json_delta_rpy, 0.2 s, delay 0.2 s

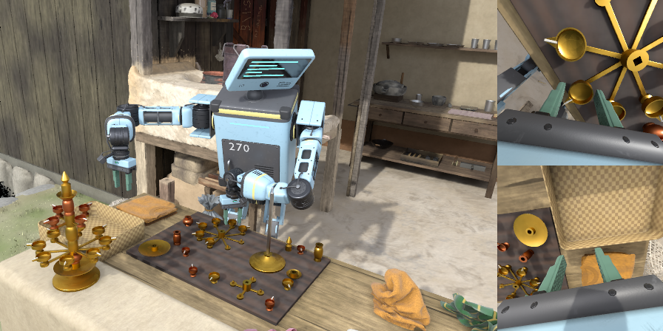R 429 -440 237, 0 0 -100, -20 -98 0, 50. L 224 -35 50, 0 0 -100, 55 -84 0, 50. Base. Camera 1765 412 900, -91 -23 -34, -26 96 5

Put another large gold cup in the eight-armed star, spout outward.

{"left": {"position": {"x": 4.3, "y": 31.5, "z": 29.9}}}
